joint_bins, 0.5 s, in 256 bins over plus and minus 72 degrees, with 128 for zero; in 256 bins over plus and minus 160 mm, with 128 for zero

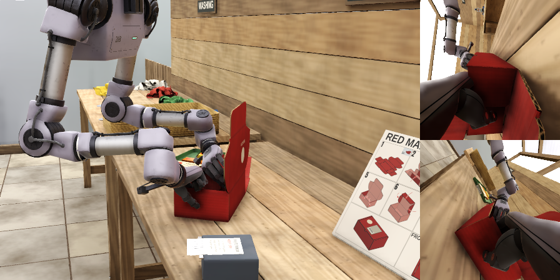R joints -18 10 115 66 -76 -104, 329 -133 49, 40 33 -85, -15 94 30, 16, tips 14 34 123, 22 67 126, 5 64 124, -12 42 59, -27 39 54. L joints -20 -2 109 62 -65 -132, 366 86 33, 71 -28 -65, 21 96 -19, 1, tips 12 -33 125, 21 -50 125, 5 -48 124, -11 -49 121, -37 -89 109. Torso joints 530. Base. Camera 653 -1371 523, -22 95 -23, 97 23 1

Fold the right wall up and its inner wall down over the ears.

124 104 137 81 122 131 1 129 132 125 128 125 127 128 125 127 128 128 127 128 128 128 128 128 128 128 128 128 0 128 128 128 128 128 128 128 128 128 128 128 128 128 128 128 128 128 128 128
